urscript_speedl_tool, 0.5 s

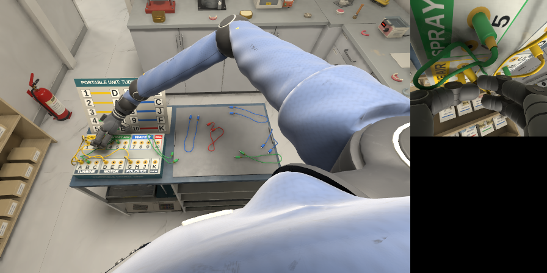R -516 801 459, -69 59 -43, 27 -34 -90, 0, tips 0 -10 158, 15 7 160, -15 15 159. Base. Head -25 58. Camera 899, 0 85 52, 100 0 0

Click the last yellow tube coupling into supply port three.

speedl(in_tool([0.000, -0.020, -0.011, 0.00, 0.00, 0.00]), a=5)
rq_move(255)
set_thumb([0.000, 0.000, 0.000])
set_index([0.000, 0.000, 0.000])
set_middle([0.000, 0.000, 0.000])
set_base([0.000, 0.000, 0.000])
set_head([0.00, 0.00])
